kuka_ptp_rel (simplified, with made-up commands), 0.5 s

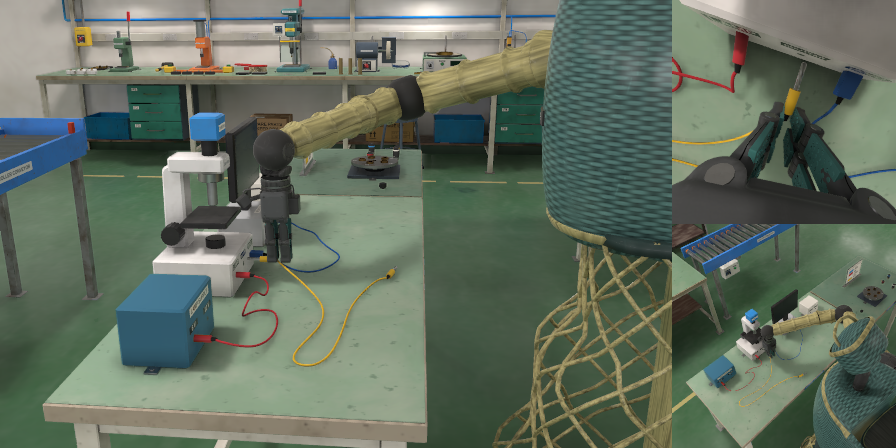R joints 71 30 92 96 -106 -85 59, 732 -30 66, -1 -1 -100, 13 -99 1, 11. Torso joints 754. Base. Camera 264 1351 598, 23 -92 -31, -97 -24 -1

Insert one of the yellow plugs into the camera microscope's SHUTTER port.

PTP_REL {A1 -0.15, A2 -1.05, A3 -0.78, A4 -1.94, A5 -0.18, A6 1.06, A7 -0.63}
GRIP(0.0)
